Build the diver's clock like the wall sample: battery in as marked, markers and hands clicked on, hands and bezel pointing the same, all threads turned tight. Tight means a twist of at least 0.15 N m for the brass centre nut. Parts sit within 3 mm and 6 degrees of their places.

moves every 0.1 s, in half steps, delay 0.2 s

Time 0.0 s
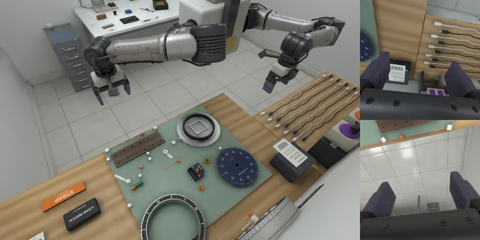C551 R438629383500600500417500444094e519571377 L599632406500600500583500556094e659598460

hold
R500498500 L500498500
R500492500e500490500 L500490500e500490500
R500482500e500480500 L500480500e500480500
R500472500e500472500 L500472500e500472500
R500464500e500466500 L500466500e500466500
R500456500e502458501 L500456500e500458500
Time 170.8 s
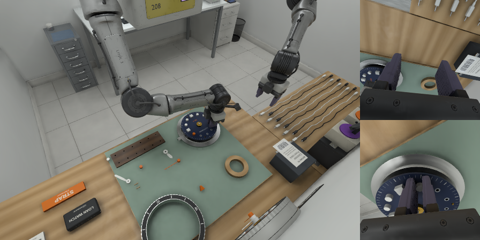C551 R539679392500600501533501406012e462620368 L594646401500600501564500423060e623566469

R500500500500500500510
R500498500500500500506
hold
hold
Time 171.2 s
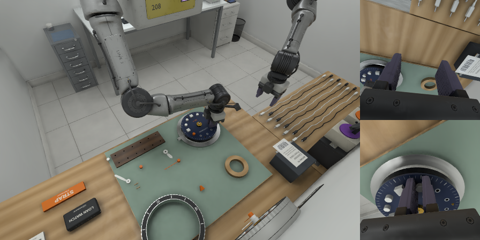C551 R539679392500600500533500406012e462620368 L594646401500600501564500423060e623566469

hold
hold
R500488500
R498478499502500501489
R500482497
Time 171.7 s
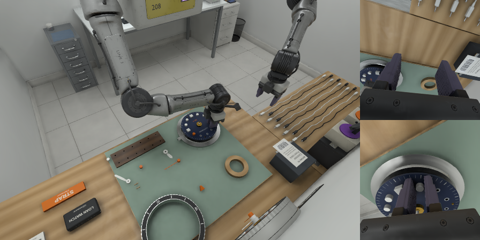C551 R539679392500600500533500406018e462620368 L594646401500600501564500423060e623566469

hold
hold
hold
R500506500
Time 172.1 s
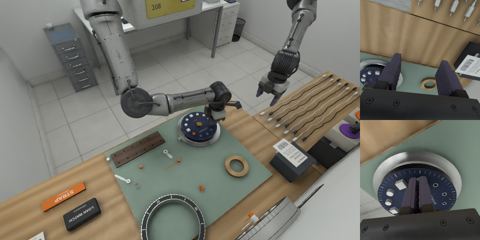C551 R539676392500600501533501406003e462619367 L594646401500600501564500423060e623566469

R500510500
R499514502
R500516500
R500520500
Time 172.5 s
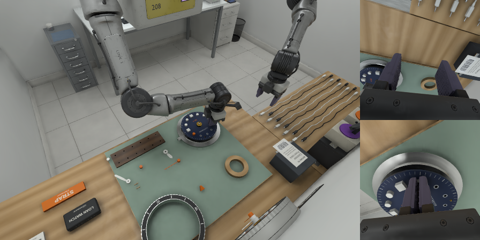C551 R539677392499600501533501406003e462620367 L594646401500600501564500423060e623566469

R500526500
hold
hold
R500512500e500498497
R500502500
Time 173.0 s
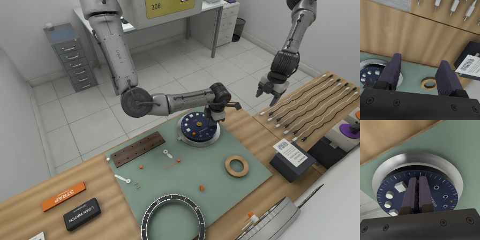C551 R539677392500600501534501406003e462620368 L593646401500600500564500423060e623566469

R500498500
hold
hold
hold
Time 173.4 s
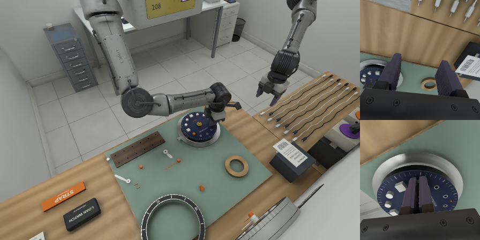C551 R539677392499600501533501406003e462619367 L594646401500600501564500423060e623566469

R500484497500502500527
R498468489500506500500
R494466455500522500500
R487476418500538500500
R480482390498550499500
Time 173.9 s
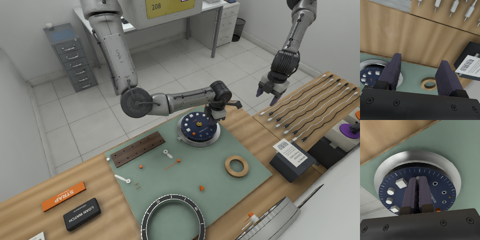C551 R539674391500600501532501405005e462618366 L594646401500600501564500423060e623566469

R478486379498558499500
R478492376500560500500
R478496376500560500500
R478498376500560500500
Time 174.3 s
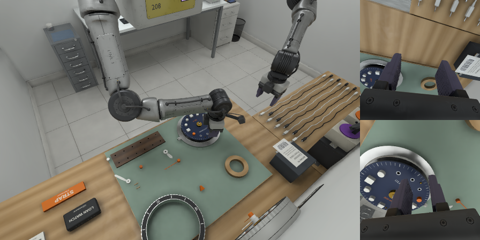C551 R536670373500600500503500400030e454616360 L594646401500600500564500423060e623566469

R478502376498560499500
R479510377497560500500
R478520379499560502500
R481528388500554500500e519482484
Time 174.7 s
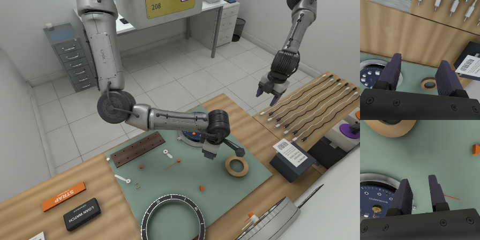C551 R531669343501600501455501411030e450613355 L594646401500600500564500423060e623566469

R483532405498546499500
R487528430497534500500
R494520455497522500500
R498512479500510500500
